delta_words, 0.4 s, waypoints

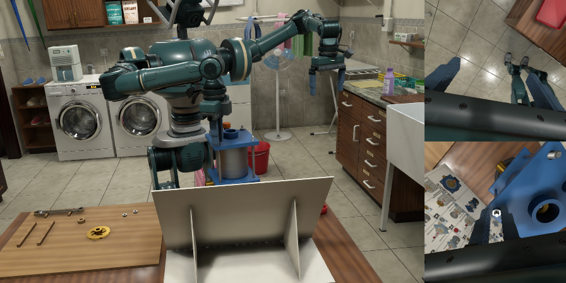R -7 354 1043, 0 100 1, 39 -1 92, 19. L 395 295 1353, 0 100 0, -92 0 -39, 110. Base. Camera 1463, -2 33 95, 100 6 0

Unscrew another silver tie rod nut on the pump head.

R right 0 cw 52 L right 0 B500500500
